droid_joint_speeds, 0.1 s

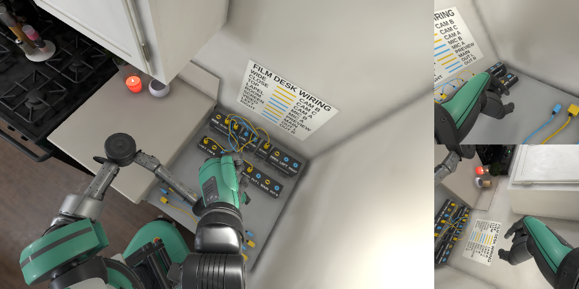R joints 112 -10 -29 68 54 -97 -43, 472 119 598, 74 2 -67, -3 100 0, 16, tips 15 25 124, 15 68 125, 7 44 74, -10 40 66, -21 39 59. L joints 87 46 -97 113 27 -54 97, 550 46 115, 26 -32 -91, -97 -3 -26, 10, tips 16 -29 124, 16 -65 125, 7 -44 74, -10 -40 66, -21 -39 59. Torso joints 289. Base. Camera 351 68 1028, 25 26 -93, 85 -52 8

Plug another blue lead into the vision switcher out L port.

[0.00, 0.00, 0.00, 0.01, 0.00, 0.00, 0.01, 0.83, 0.000, 0.000, 0.000, 0.000, 0.000, 0.000, 0.000, 0.000, 0.000, 0.000, 0.000, 0.000, 0.000, 0.000, 0.000, -0.38, -0.31, 0.18, -0.06, -0.19, -0.29, 0.74, 0.90, 0.000, 0.000, 0.000, -0.009, 0.001, -0.005, 0.000, 0.000, 0.000, 0.000, 0.000, 0.000, 0.000, 0.000, 0.000, 0.000, 0.000, 0.000, 0.00]
